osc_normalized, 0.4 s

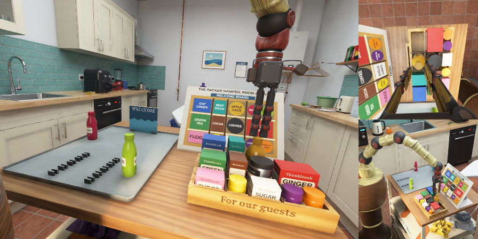R 558 -474 171, 0 0 -100, -100 -2 0, 38. Base. Camera 39 -360 288, 95 22 -22, 24 -97 7

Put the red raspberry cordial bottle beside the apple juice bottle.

[0.079, 0.493, 0.079, -0.002, -0.003, 0.013, 0.31, 0.000, 0.000, 0.000]
